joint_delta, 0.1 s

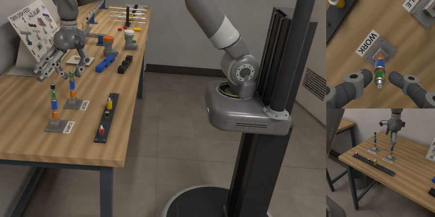R joints -9 34 -11 75 -17 84 -64, 693 17 1018, 0 0 -100, 80 60 0, 24, tips 0 -25 176, 30 125 157, 0 23 178, -30 124 157. Torso joints 704. Base. Camera 367 1215 1541, -2 -88 -48, -100 -1 8

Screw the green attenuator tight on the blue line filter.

R538497558500466498267501t500500500i500501499m500500500r500500501 B500500500
